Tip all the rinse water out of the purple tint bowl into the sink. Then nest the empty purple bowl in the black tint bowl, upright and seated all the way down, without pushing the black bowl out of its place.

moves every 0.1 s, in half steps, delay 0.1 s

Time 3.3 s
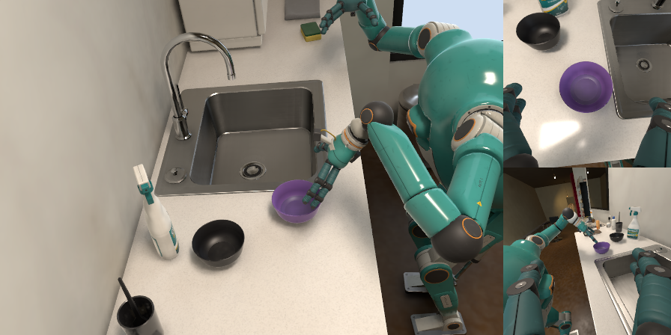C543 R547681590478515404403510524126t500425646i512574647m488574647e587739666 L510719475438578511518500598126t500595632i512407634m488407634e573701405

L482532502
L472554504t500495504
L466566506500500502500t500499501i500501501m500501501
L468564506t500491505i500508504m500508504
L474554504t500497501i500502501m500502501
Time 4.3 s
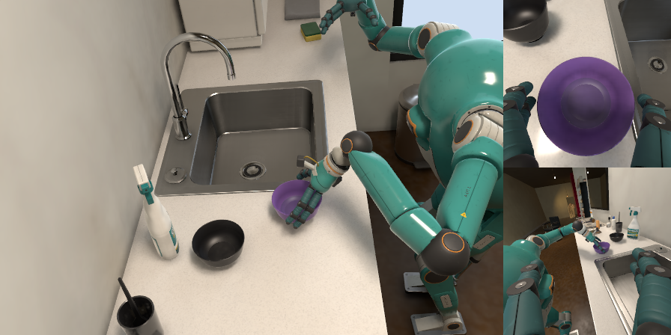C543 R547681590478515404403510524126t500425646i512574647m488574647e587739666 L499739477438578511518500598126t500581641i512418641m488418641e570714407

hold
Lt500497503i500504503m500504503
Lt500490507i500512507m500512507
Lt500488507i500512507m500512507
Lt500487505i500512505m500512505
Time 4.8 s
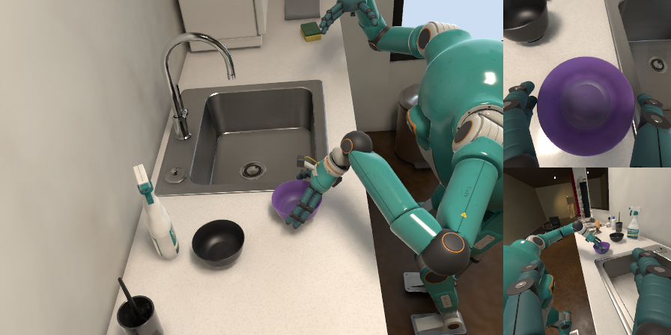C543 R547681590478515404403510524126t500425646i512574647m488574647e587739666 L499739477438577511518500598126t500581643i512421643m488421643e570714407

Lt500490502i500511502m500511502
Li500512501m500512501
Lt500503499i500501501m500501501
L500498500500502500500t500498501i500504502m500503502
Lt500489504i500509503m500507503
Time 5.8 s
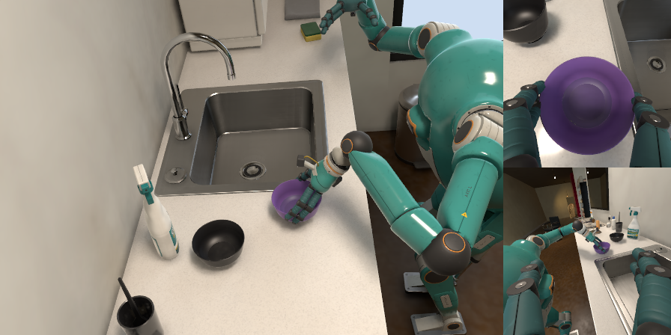C543 R547681590478515404403510524126t500425646i512574647m488574647e587739666 L499739477438577512519500598121t500572646i512433647m488435647e570714407

Lm500511502
L500500500
L500488500
L500474502
L498456506
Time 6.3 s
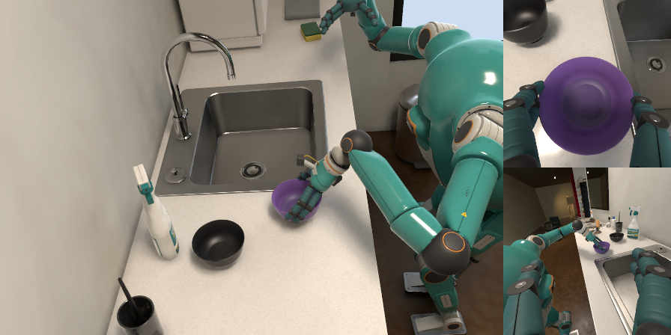C543 R547681590478515404403510524126t500425646i512574647m488574647e587739666 L499737477438578512519500598121t500572646i512432646m488435647e570714407

L496444512500504500500
L494436528500508500500
L491436548500510500500
L487454570500512500500
L483474586500516500500
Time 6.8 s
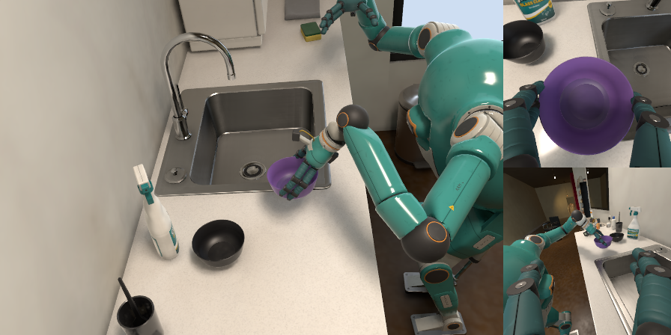C543 R547681590478515404403510524126t500425646i512574647m488574647e587739666 L497722485439578516525500597121t500572646i512432646m488435647e561710412

L481490594500518500500
L483498594500518500500
L485502590500516500500
L485504584500512502500
L487506570500510502500
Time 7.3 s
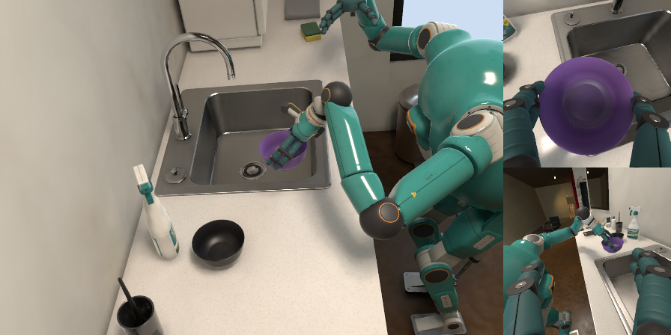C543 R547681590478515404403510524126t500425646i512574647m488574647e587739666 L493720510442578524539500592121t500572646i512432646m488435647e543711430

L489504556500508500500
L493504540
L496504528
L498500514502502502500
hold
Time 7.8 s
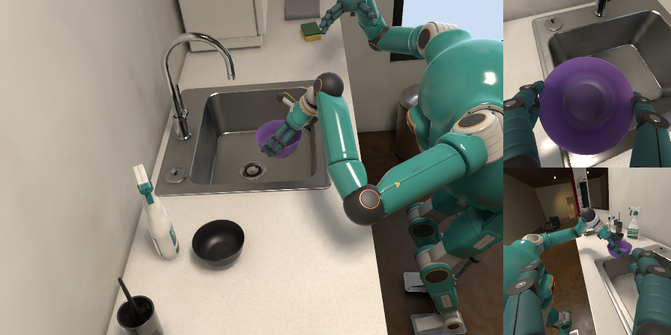C543 R547681590478515404403510524126t500425646i512574647m488574647e587739666 L491722523443578527543501590121t500572646i512432646m488435647e536712441

hold
hold
L500500500
L500500500498502498500
L498500500492504496500
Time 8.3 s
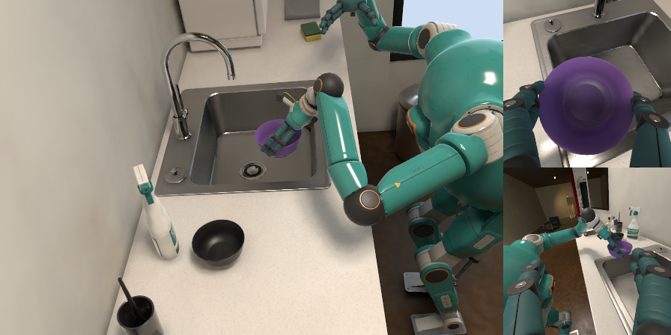C543 R547681590478515404403510524126t500425646i512574647m488574647e587739666 L491722523443578527544501590121t500572646i512432646m488435647e536712441

L496502500486506496500
L494504500480510494500
L492504500474514494500
L490506502470518496500
L488506502470520498500t500483505i500518503
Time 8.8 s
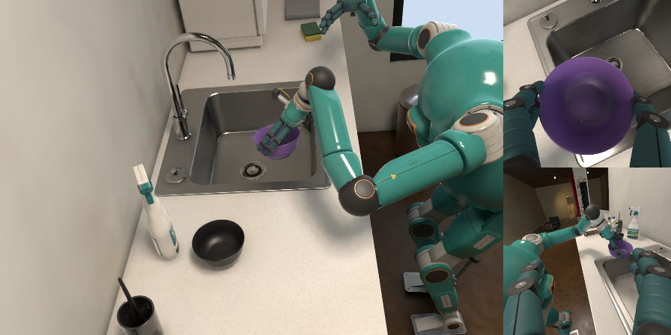C543 R547681590478515404403510524126t500425646i512574647m488574647e587739666 L489723522449584518553514584121t500572646i512432646m488435647e533708445

L488504504472520498500e492460518
L488502504470522498500e494458516
L488502504470522500500e494464520
L488504508472524502500e494464524
L488504510472524502500e496464520
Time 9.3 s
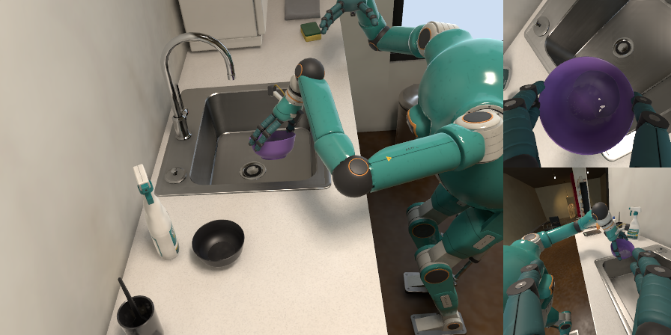C543 R547681590478515404403510524126t500425646i512574647m488574647e587739666 L486724523452588504568534564121t500572646i512433646m488435647e531699451

L490500510472522504500e494474526
L492502512472522506500
L494504514472522506500
L494500514470520508500e498468528
L496500514470518510500e500460530
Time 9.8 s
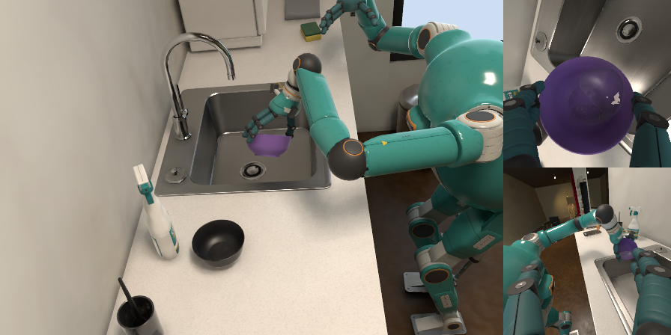C543 R547681590478515404403510524126t500425646i512574647m488574647e587739666 L484725526448585491578551537121t500573646i512433646m488435647e529693458

L498500516470518512500e498470534
L502504518470516512500e499466538
L504502518468514512500e501464538
L504496520470512514500e503462542
L506506518468512514500e503462550
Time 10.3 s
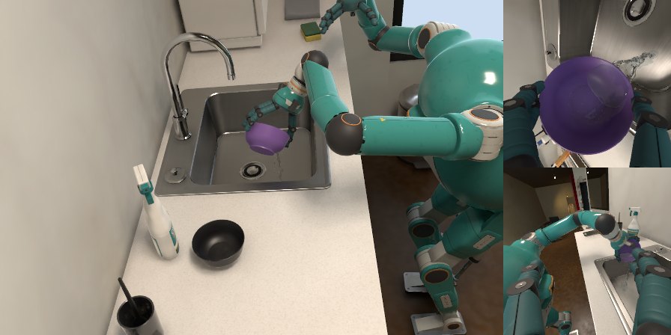C543 R547680590478515404403510524126t500425646i512574647m488574647e587739666 L483725530437574476574567508121t500573646i512433646m488435647e529683468

L506500520468510516500e511452554
L510500520468508516500e515450562
L510498520470508516500e515460562
L512504520468506516500e517468566
L510500520468504518500e521470574
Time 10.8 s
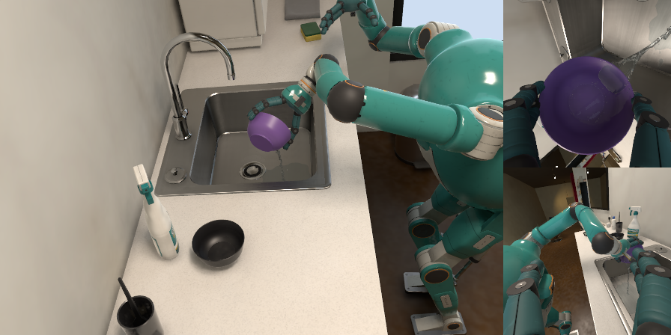C543 R547681590478515404403510524126t500425646i512574647m488574647e587739666 L485726535424554463563575480121t500573646i512433646m488435647e532672483

L512498520470504518500e525474578
L512498518472504518500e527478572
L510502516474504516500e525488566
L508502512478502512500e521494554
L506502508486500508500e513500536
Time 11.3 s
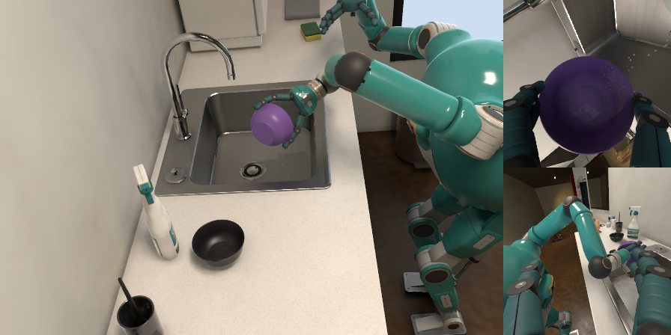C543 R547681590478515404403510524126t500425646i512574647m488574647e587739666 L488725540416529454550576457121t500573646i512433646m488435647e538666503

L504500506492500506500
hold
hold
hold
hold
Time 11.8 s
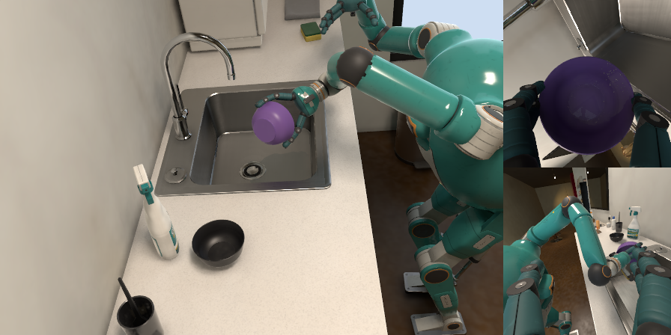C543 R547681590478515404403510524126t500425646i512574647m488574647e587739666 L488725541415524453547575453121t500573646i512433646m488435647e540666508

hold
L500500500504498500500
L498500500510494500500e506492504
L498498500518490502500e510486506
L500496500524488504500
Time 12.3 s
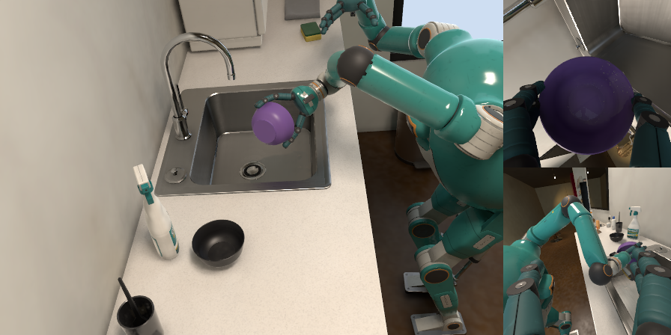C543 R547681590478515404403510524126t500425646i512574647m488574647e587739666 L488725541417526452548577459121t500573646i512433646m488435647e541665508

L500496498530486504500
L498494496532484502500
L496490492532484502500
L496490488532484504500
L494490484534484504500
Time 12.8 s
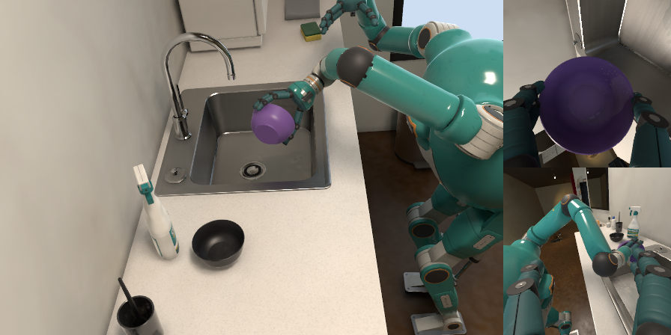C543 R547681590478515404403510524126t500425646i512574647m488574647e587739666 L488724539422538449549586489121t500573646i512433646m488435647e540664505

L494488480534482504500
L492486476532482504500
L492486474532484504500
L492486470532484504500
L492486468532484504500
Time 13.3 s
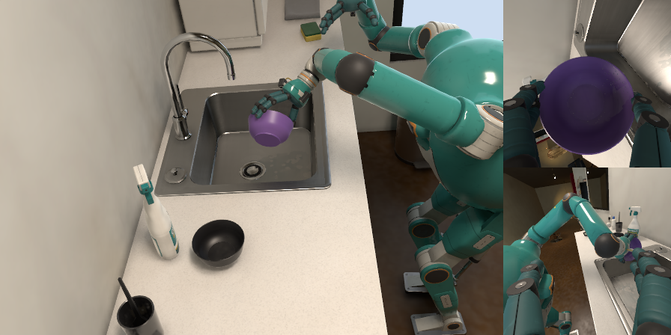C543 R547681590478515404403510524126t500425646i512574647m488574647e587739666 L486721534429550451544586524121t500573646i512433646m488435647e538662495

L490488466532484504500
L489488464534484504500
L489488460534482504500
L489488456532482502500
L489492454532484502500
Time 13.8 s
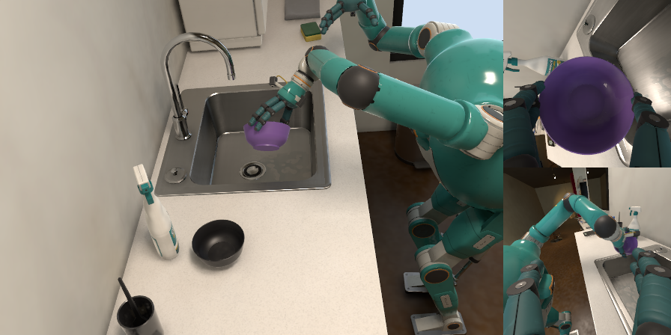C543 R547681590478515404403510524126t500425646i512574647m488574647e587739666 L483717524434562458535575556121t500573646i512433646m488435647e537660479

L487494450532484504500e511496430
L485494448532484504500t500483505i500519503
L485496446532482504500e509516422
L485498442534482504500
L485502436534484504500
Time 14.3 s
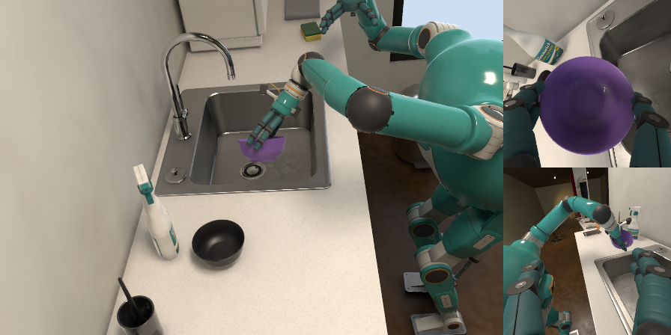C543 R547680590478515404403510524126t500425646i512574647m488574647e587739666 L479716510437571468521555581121t500573646i512433647m488435647e539661460

L483502434532484504500
L483506430532484504500
L479506424532484504500
L479508418532484504500
L477508410532482504500
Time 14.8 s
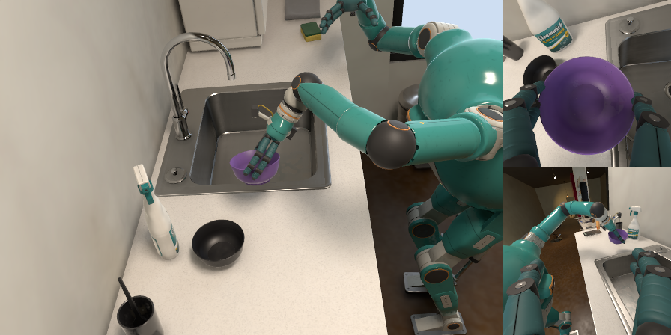C543 R547681590478515404403510524126t500425646i512574647m488574647e587739666 L474717491438577482506528596121t500573646i512433647m488435647e546667438

L477506408532484504500e549524431
L477504412528486504500e549516443
L479504420522488502500
L485500440514492502500
L491500460508496502500
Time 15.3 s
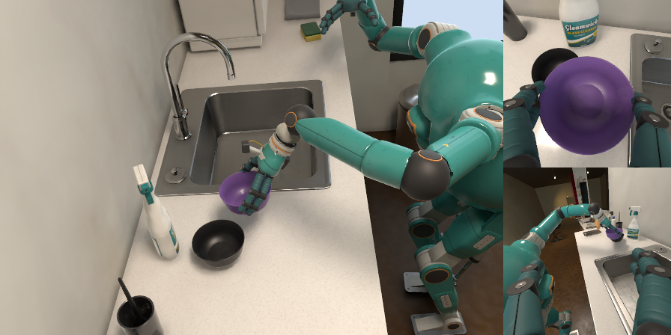C543 R547681590478515404403510524126t500425646i512574647m488574647e587739666 L468719469438578493492502600121t500573646i512433647m488435647e558673421

L494500480
hold
hold
hold
hold
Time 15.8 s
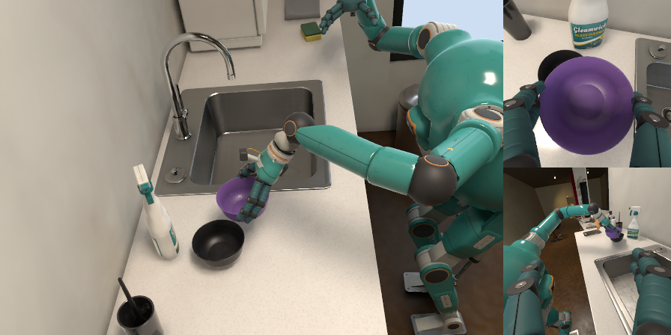C543 R547681590478515404403510524126t500425646i512574647m488574647e587739666 L467719465437578494491500600121t500573646i512433647m488435647e561674419

L488500490
L474502476
L457504459
L445508449
L441516443
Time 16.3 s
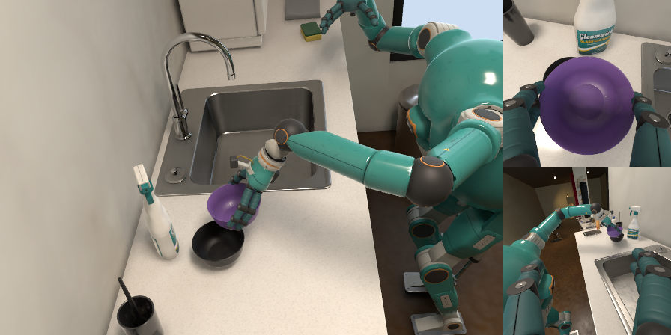C543 R547681590478515404403510524126t500425646i512574647m488574647e587739666 L460719459437578495491500600121t500573646i512433647m488435647e560675419

L445526447
L463538463498500500500
L482544482
L494540494
L500528498
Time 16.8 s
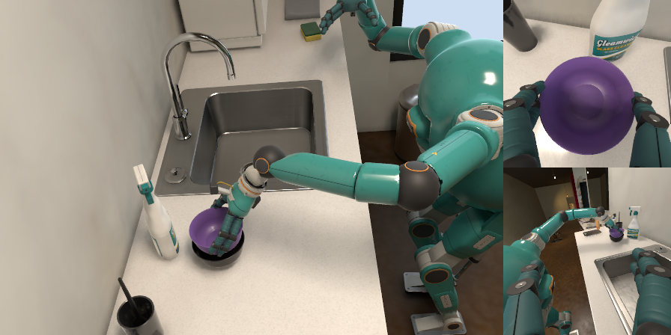C543 R547681590478515404403510524126t500425646i512574647m488574647e587739666 L449728449438578494492500600121t500573646i512433647m488435647e555680421

L502516500
hold
hold
L500500500
Lt500483505m500500502
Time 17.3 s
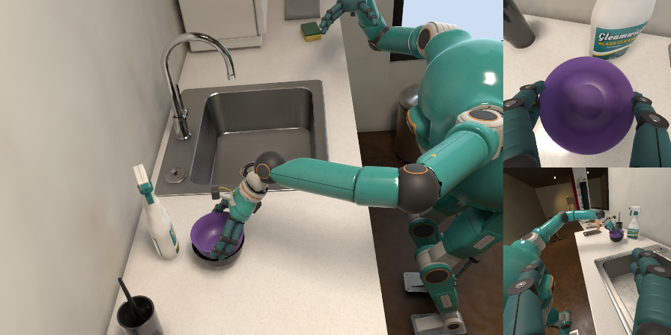C543 R547681590478515404403510524126t500425646i512574647m488574647e587739666 L449731449438578494491500600121t500573646i512433647m488435647e555681421

Lm500493499
Lt500484505m500491498
Li500521504m500488495
Lt500486504i500522504m500488495
Li500523504m500494498
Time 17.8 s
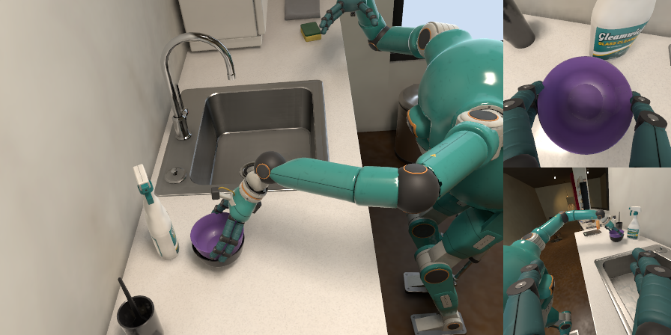C543 R547681590478515404403510524126t500425646i512574647m488574647e587739666 L449731449438578494491500600126t500571647i512431646m488423644e555681421

Lm500499500
hold
hold
hold
L500502500
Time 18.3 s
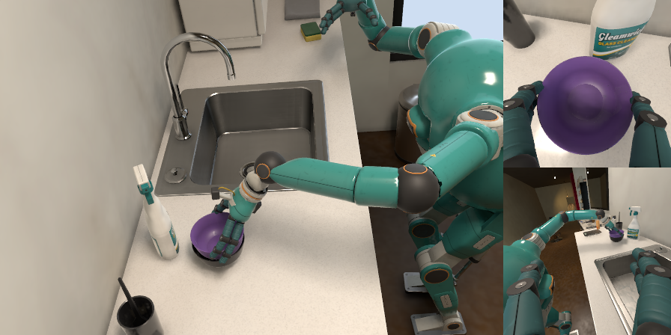C543 R547681590478515404403510524126t500425646i512574647m488574647e587739666 L449731449438578494491500600126t500570647i512431646m488420643e555681421

L500506498
L500510498e498498502
L500512500502498502500e498496502
L500512502
L500510500500500500500
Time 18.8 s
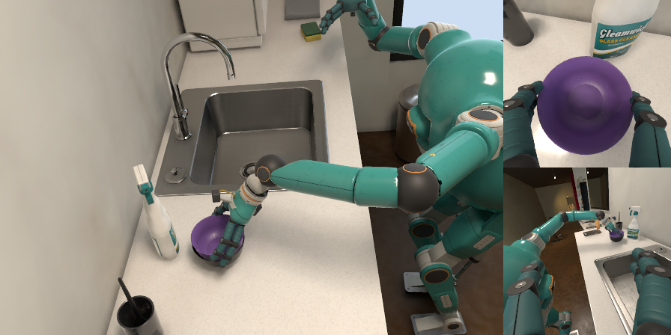C543 R547680590478515404403510524126t500425646i512574647m488574647e587739666 L449734449437577494491500600126t500570647i512431646m488420643e555681421

L500512500
L500512500
L500500500
hold
hold
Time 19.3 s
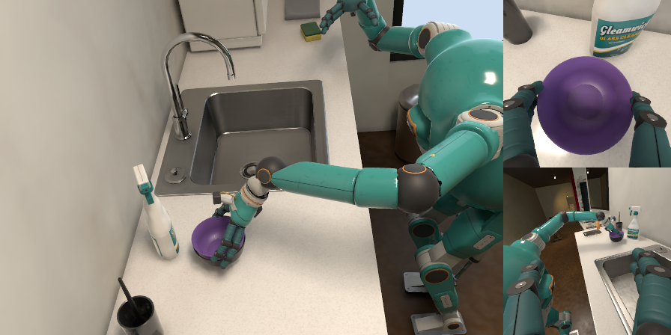C543 R547681590478515404403510524126t500425646i512574647m488574647e587739666 L449735449437578495491500600126t500570647i512431646m488420643e554681421

hold
hold
hold
Lt500488503i500521504m500499500
Lt500495502i500509502
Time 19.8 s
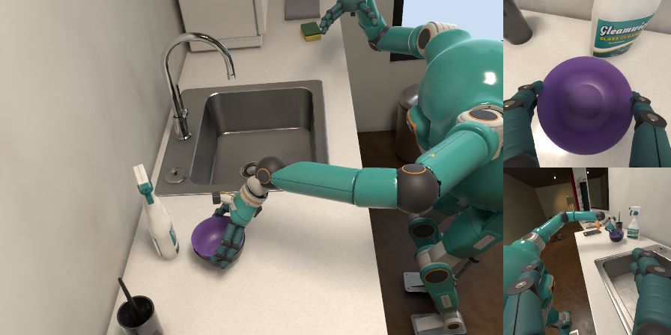C543 R547681590478515404403510524126t500425646i512574647m488574647e587739666 L449735449437578494491500600126t500570647i512431646m488420643e554681421

Lt500501500i500499500
Lt500502500i500498500m500499499
Lt500502499i500497500m500497498
Lt500503498i500497500m500496496
Lt500510494i500488495m500492494
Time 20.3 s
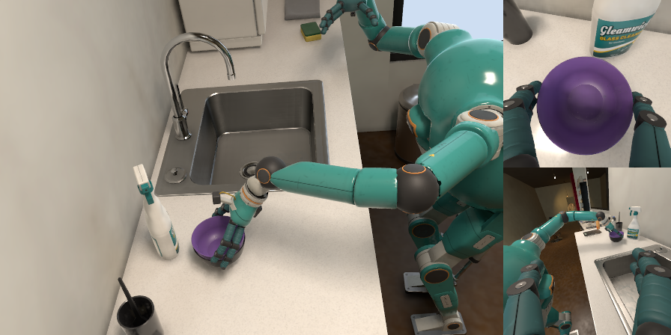C543 R547681590478515404403510524126t500425646i512574647m488574647e587739666 L449735449437578494491500600126t500573646i512427645m488417642e554681421

Lm500495497
Lt500507496m500499499
Lt500504498i500497499m500504503
Lm500505503
hold
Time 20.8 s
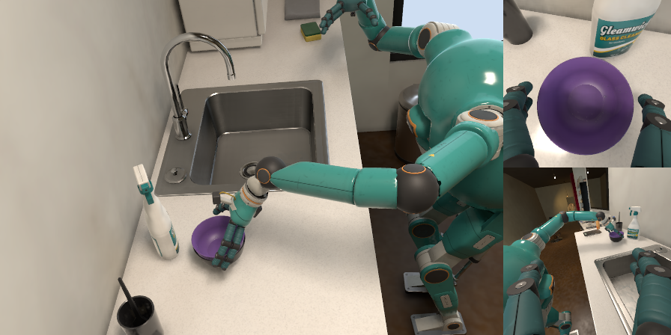C543 R547681590478515404403510524126t500425646i512574647m488574647e587739666 L449735449437578494491500600126t500584640i512416641m488414639e554681421

hold
L506490500
L512474500
L522454502
L534438504
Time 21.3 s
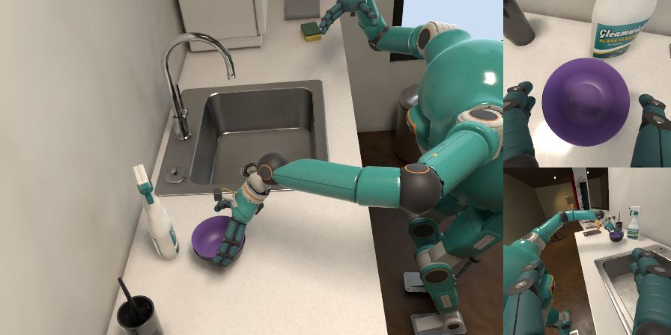C543 R547681590478515404403510524126t500425646i512574647m488574647e587739666 L451731449437578494491500600126t500585640i512416641m488417641e556681421

L546424505
L556418505
L558424507
L554436507
L542452505
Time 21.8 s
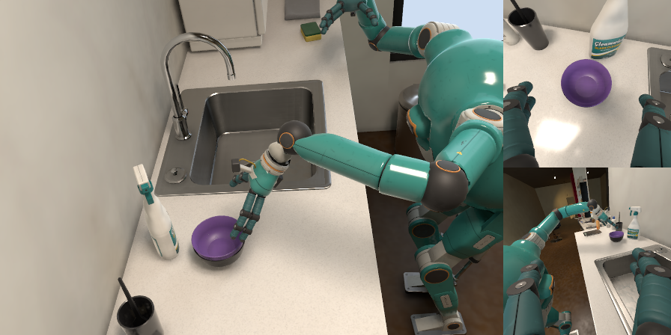C543 R547681590478515404403510524126t500425646i512574647m488574647e587739666 L465711450437577494491500600126t500585640i512416641m488417641e565675415

L530468502
L516482502
hold
hold
L500500500
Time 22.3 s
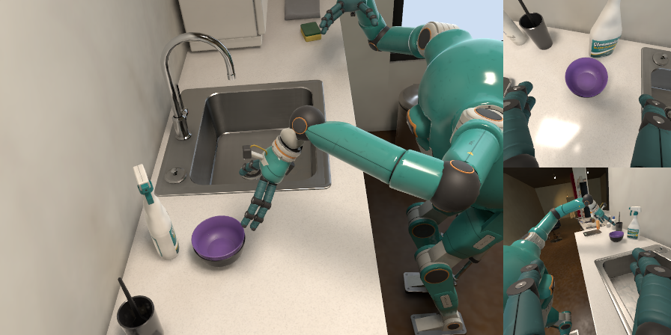C543 R547681590478515404403510524126t500425646i512574647m488574647e587739666 L470705451437577494491500600126t500585640i512416641m488417641e569674413

hold
L500500500502500500500
hold
hold
hold
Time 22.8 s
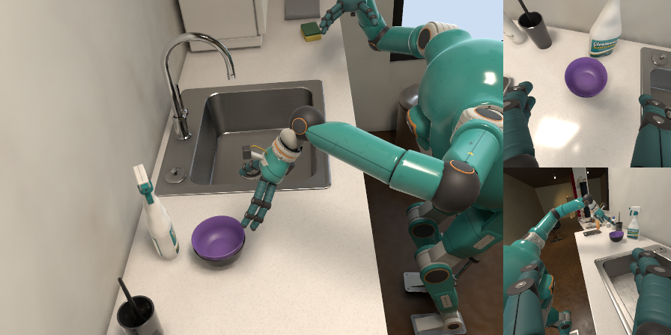C543 R547681590478515404403510524126t500425646i512574647m488574647e587739666 L470705451437578495491500600126t500585640i512416641m488417641e569674413

hold
hold
hold
hold
hold
